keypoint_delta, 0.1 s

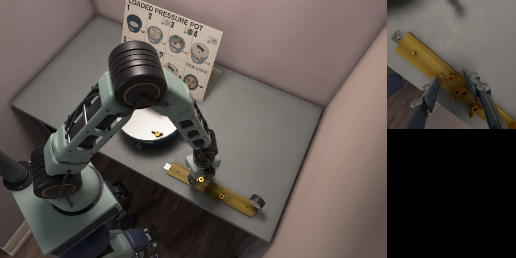R 32 1033 362, 0 100 1, 88 0 47, 55. Camera 1072, 0 88 48, 100 0 0

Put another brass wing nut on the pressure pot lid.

R500500500522500512476500488
